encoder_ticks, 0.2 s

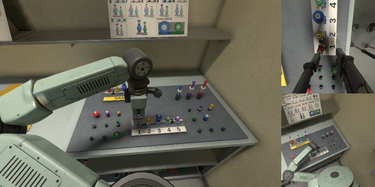R joints -74 103 66 133 64 97 21, 541 23 132, 1 0 -100, -99 -11 0, 39. Torso joints 559. Base. Camera 239 3 535, 74 3 -67, 4 -100 0
1202,3224,2801,3559,2777,3154,2285,39,559,0,0,2048

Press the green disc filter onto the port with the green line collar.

1094,3210,2799,3583,2780,3160,2372,39,560,0,0,2048
